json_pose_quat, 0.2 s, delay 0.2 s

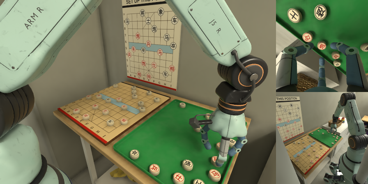R 301 -395 48, 0 0 -100, 99 10 0, 53, tips 0 -34 146, 30 18 147, -30 17 147. Base. Camera -104 -380 413, 76 49 -43, 52 -85 -4
{"arm": {"position": [0.301, -0.395, 0.048], "rotation": [0.001, 0.669, 0.743, 0.001], "gripper": 0.053, "thumb": [0.000, -0.034, 0.146], "index": [0.030, 0.018, 0.147], "middle": [-0.030, 0.017, 0.147]}, "base": [0.000, 0.000, 0.000]}

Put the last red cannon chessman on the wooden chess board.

{"arm": {"position": [0.301, -0.393, 0.035], "rotation": [0.001, 0.631, 0.776, 0.001], "gripper": 0.041, "thumb": [0.000, -0.029, 0.146], "index": [0.025, 0.015, 0.147], "middle": [-0.025, 0.014, 0.147]}}
